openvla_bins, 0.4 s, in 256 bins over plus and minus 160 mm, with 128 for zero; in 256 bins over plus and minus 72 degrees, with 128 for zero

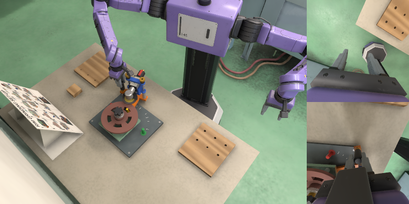R -173 -103 1350, 5 56 82, 43 -76 49, 25. L 507 51 1086, 4 57 82, -91 -33 27, 59. Base. Camera 1965, -4 -57 -82

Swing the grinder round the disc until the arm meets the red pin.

68 147 118 126 107 97 0 128 128 128 128 128 128 161 128 128 128
